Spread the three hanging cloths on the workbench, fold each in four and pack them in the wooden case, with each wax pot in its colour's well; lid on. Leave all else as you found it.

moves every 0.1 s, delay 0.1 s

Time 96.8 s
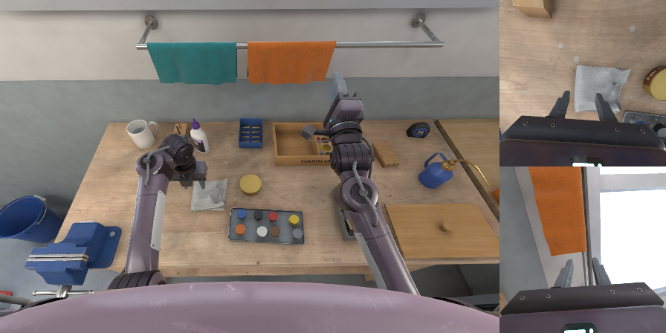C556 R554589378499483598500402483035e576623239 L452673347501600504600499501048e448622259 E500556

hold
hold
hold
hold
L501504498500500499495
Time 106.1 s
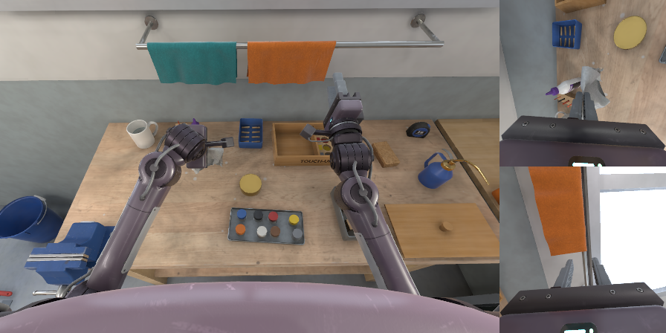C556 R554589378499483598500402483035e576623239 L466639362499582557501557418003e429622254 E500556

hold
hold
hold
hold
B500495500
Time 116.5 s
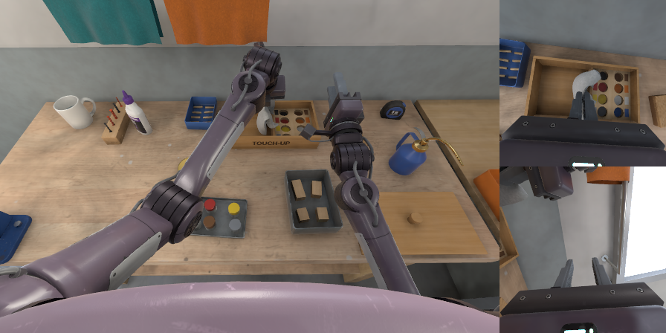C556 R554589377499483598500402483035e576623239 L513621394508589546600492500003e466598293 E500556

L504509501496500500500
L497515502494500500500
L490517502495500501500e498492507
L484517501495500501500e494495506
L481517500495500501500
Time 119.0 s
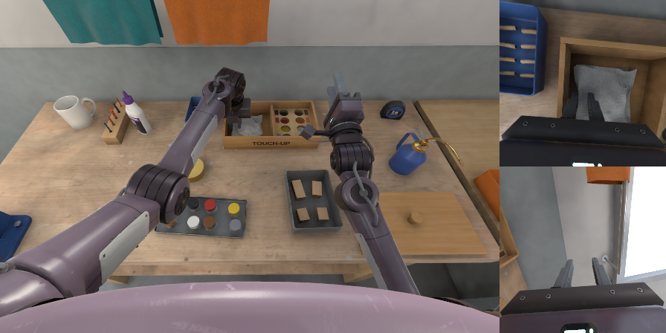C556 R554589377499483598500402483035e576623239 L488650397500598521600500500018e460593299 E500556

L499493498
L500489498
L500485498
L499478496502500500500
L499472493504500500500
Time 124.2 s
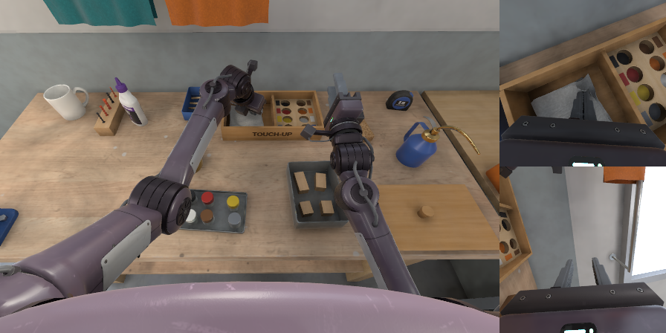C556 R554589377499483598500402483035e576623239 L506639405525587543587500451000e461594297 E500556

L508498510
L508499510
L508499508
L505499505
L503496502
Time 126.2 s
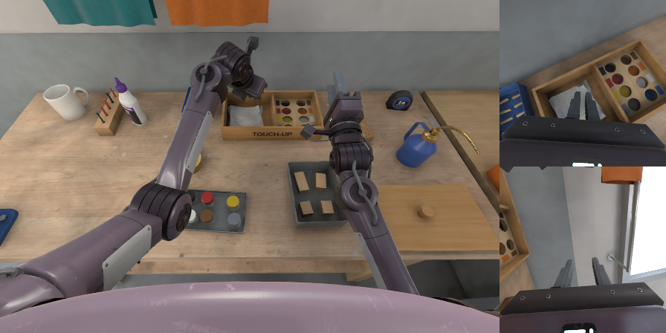C556 R554588378499479598501402479035e575623239 L502616398522581555585511449023e456605289 E500556

R496494501504501500500 L477474481517504506500
R496495501503500500500 L478478487516503507500e468513486
R496496501503500499500 L480481491515503509500
R496495501504500499500 L482482493515502510500
R495494500504500500500 L482483494515501511500
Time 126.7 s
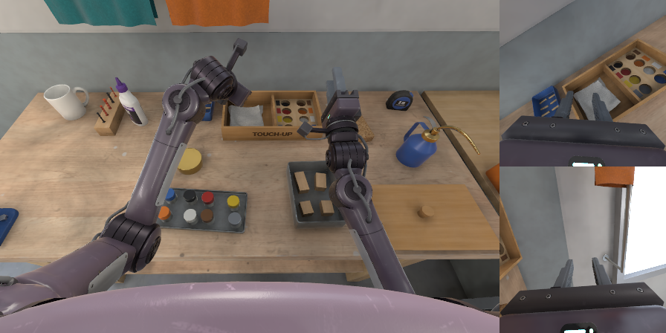C556 R553585379500473596500404473035e574623242 L490604391516563576578539451036e436611282 E500556

R494495500504500500500 L482485494514501512500
R493495500504500500500 L482485495514501512500
R492495500504500500500 L483485495514501511500
R491495501503500500500 L484486495514501511500
R491495501503500500500 L485487496514501512500
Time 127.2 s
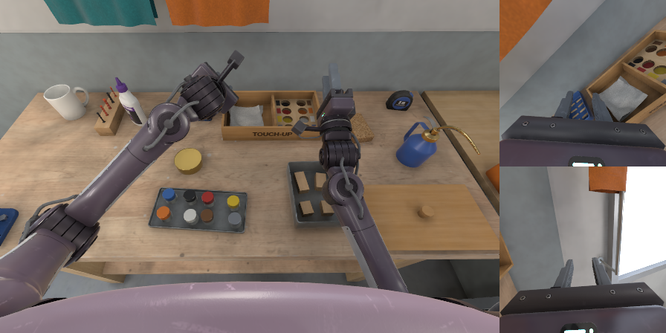C556 R549583380500466594500406466035e572624244 L481596388506543590565567464036e408597284 E500556

R491495500504500500500 L485487496514501512500
R490495500504500500500 L486488496514501512500
R489495501504500500500 L487489496514501512500
R489495501504500500500 L487489497514500511500
R488495501504500500500 L488489497514500511500
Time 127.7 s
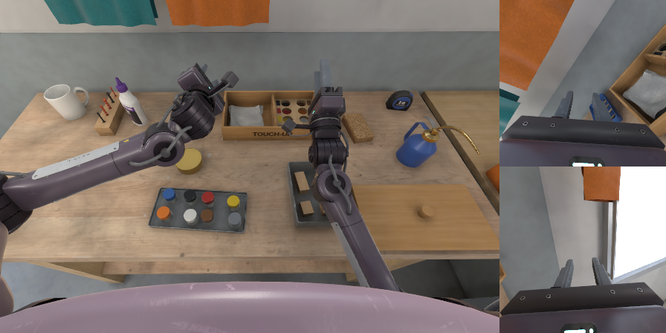C556 R544580381500459591500409459035e568624247 L473589386500518598547587484036e396578289 E500556

R488495502503500500500 L488488498514500512500
R488495502504500500500 L488488498514500512500
R487494502505500500500 L490488498515500511500
R485494502505500500500 L490488498516499510500
R483494503506500500500 L490488499516498508500
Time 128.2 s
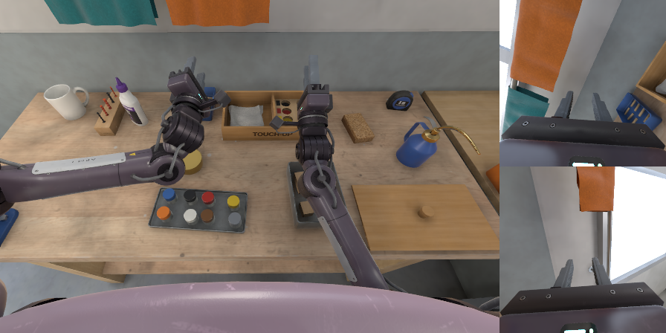C556 R536578382500452588500412452035e563624252 L466583386500490600527596509036e397574291 E500556

R480494504507500500500 L490488501517497506500
R477494505508500500500 L490489502517497506500e510519499
R475494506508500500500 L490490503517497506500e509524495
R474493508508500500500 L490490504517497506500e511523495
R475492509508500500500 L492488506518497507500e514522497
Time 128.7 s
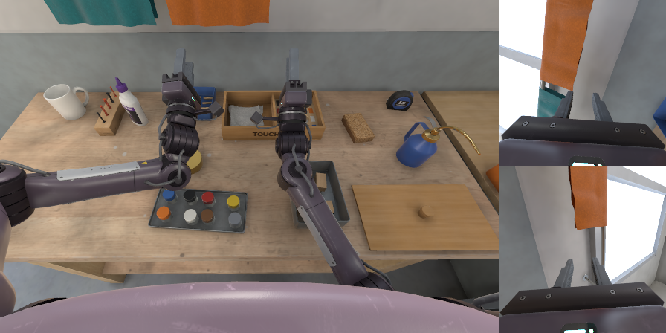C556 R524574386500440580500420440035e554622260 L460577387498460591513591540036e402583290 E500556

R476492511508500500500 L494488507518497507500e518521499
R478492513508500500500 L496488509517497506500e522520502
R481489517508499501500 L497485514517498504500e529517507
R485487521509499501500e484479537 L499484518517499503500e537514512
R491486522508500500500 L501485520514499502500e539510514
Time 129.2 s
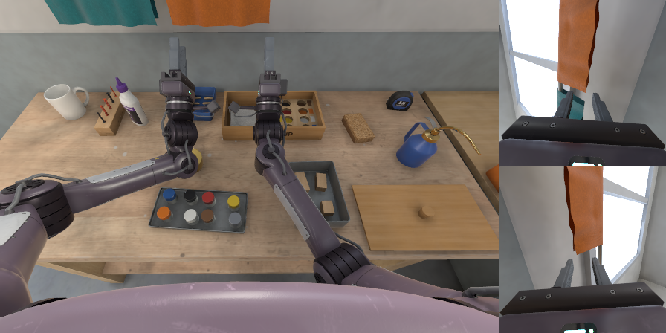C556 R511570394500428570501430428035e544614275 L457571394499432573502573568036e415593292 E500556

R495488519505500499500 L502488519510499501500e538507512
R498492509503500500500 L501492510505500500500
R500496500
hold
hold
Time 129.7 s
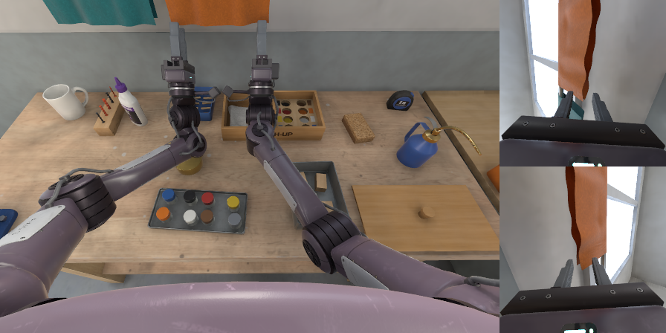C556 R508566401500423564500436423035e541609282 L457567400500423564500564577036e424595295 E500556

hold
hold
R503499499 L503499499
R504499498 L503498499
L503498498
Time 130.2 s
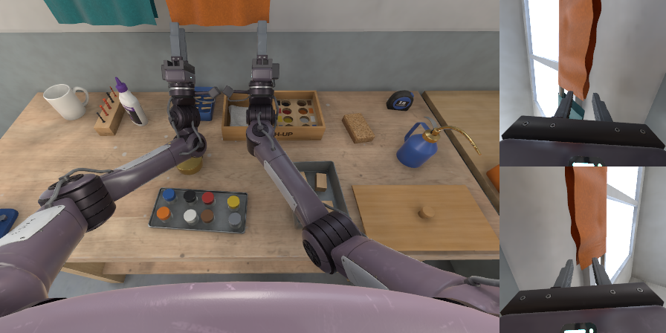C556 R509566401500423564500436423035e541609282 L457567401500423564501564577036e425595295 E500556

hold
R501499499
hold
hold
R502496499 L501495498
R502492499 L501492497500499501500
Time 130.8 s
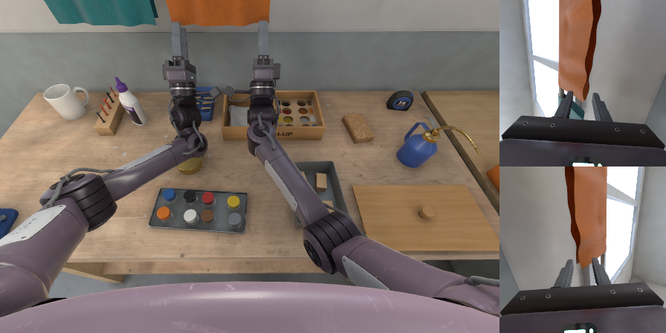C556 R509566401500423564500436423035e541609282 L458567401500423564501564577036e424595295 E500556

R502490498 L501491497e498501498
R501491498 L500491497e499503497
R501492497 L500492496e499503497
R501493496 L501492495e498502497
R501496495 L501495493e498503496
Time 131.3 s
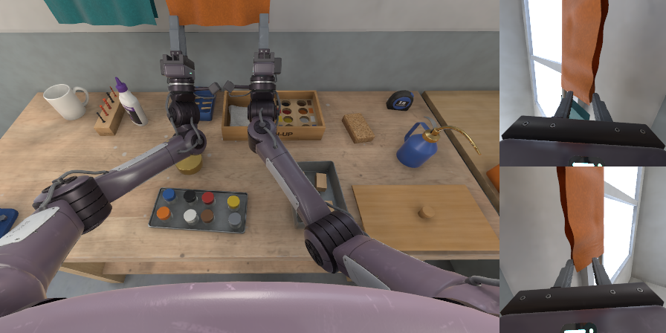C556 R509562401500423564500436423035e542609282 L458562400500423564499564577036e422596293 E500556

R501496493 L501496493e499503496
L501497495
L501498497
hold
hold
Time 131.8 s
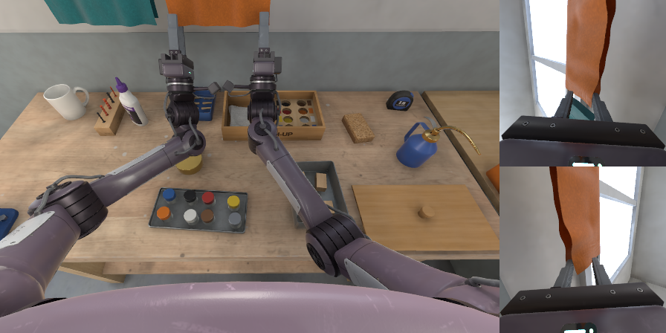C556 R509561399500423564500436423035e543610281 L458561398500423564499564577036e420597292 E500556

hold
hold
R501498497 L501498497
R500498497 L500498497
hold
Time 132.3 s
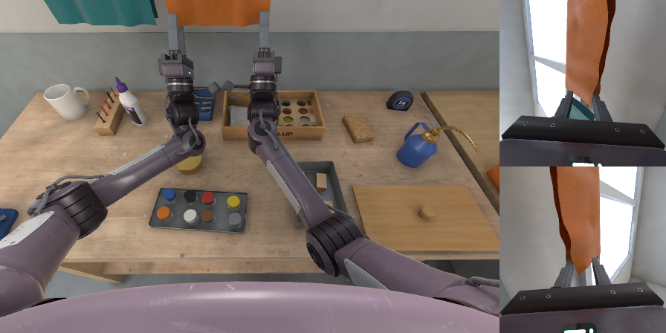C556 R509560399500423564500436423035e543610281 L458561398500423564499564577036e420596292 E500556

hold
hold
hold
hold
hold
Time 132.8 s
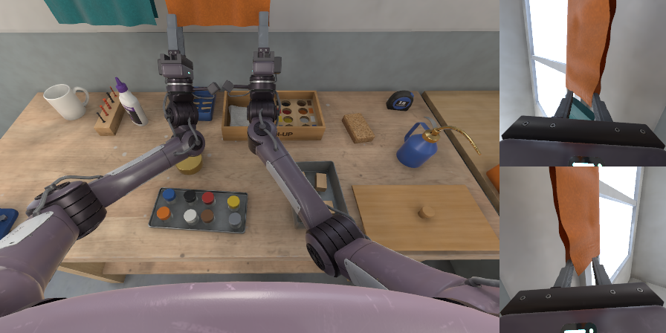C556 R509561399500423564500436423035e543610281 L457561398500423564499564577036e420596292 E500556

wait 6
R502499498500500500465 L501499498500500500464
hold
hold
hold
hold
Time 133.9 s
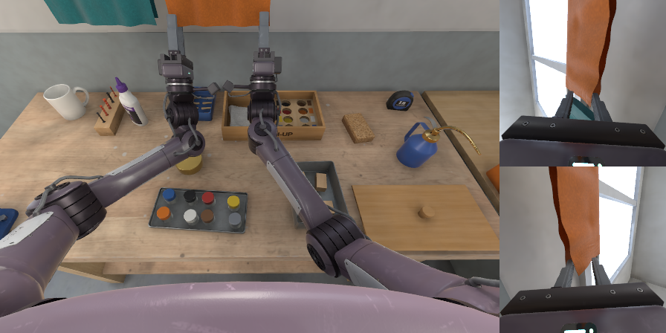C556 R509560399500423564500436423020e543611281 L458561398500423564499564577021e420597292 E500556

hold
hold
hold
hold
hold
